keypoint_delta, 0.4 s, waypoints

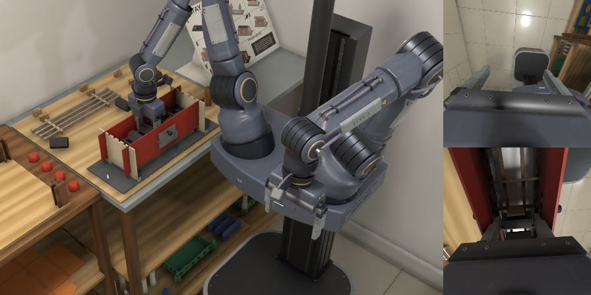R -206 1083 1363, 0 100 1, 77 0 -64, 64. L 168 903 833, 0 100 0, -77 0 64, 110. Base. Camera 1178, 1 64 76, 100 -2 0

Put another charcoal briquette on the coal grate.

R501494500502500496495500502 L500500501499499499499499499 B500500500
